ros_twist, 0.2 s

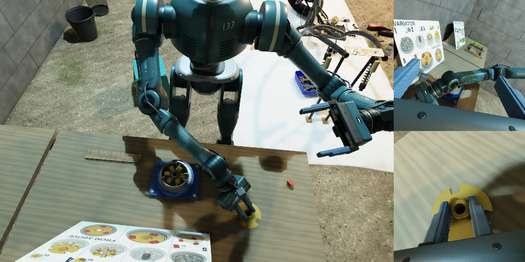R 612 182 869, 44 61 -66, 81 -59 -1, 27. L 485 290 1186, 28 -96 -7, -94 -28 18, 110. Base. Camera 858 13 1703, -55 -3 -83, -9 100 2

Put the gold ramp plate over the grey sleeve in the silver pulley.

right_twist: {linear: {x: -0.002, y: -0.007, z: 0.064}, angular: {x: 0.00, y: 0.00, z: 0.00}}
right_gripper: {position: 0.019}
left_twist: {linear: {x: 0.000, y: 0.000, z: 0.000}, angular: {x: 0.00, y: 0.00, z: 0.00}}
left_gripper: {position: 0.110}
cmd_vel: {linear: {x: 0.000, y: 0.000}, angular: {z: 0.00}}
